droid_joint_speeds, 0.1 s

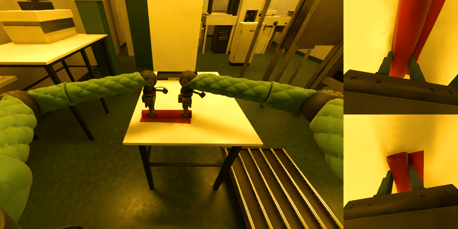R joints 85 22 -90 97 -95 88 -26, 762 59 36, 0 0 -100, -98 -18 0, 36. L joints 78 53 -81 111 82 -91 -22, 726 253 36, 0 0 -100, -98 -18 0, 37. Torso joints 504. Base. Camera 147 19 532, 75 15 -64, 19 -98 0

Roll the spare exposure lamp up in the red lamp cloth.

[0.06, 0.16, -0.08, 0.47, -0.73, -0.35, 0.38, 0.76, 0.00, 0.12, -0.03, 0.41, -0.77, 0.25, 0.28, 0.76, 0.000, 0.000, 0.000, 0.00]
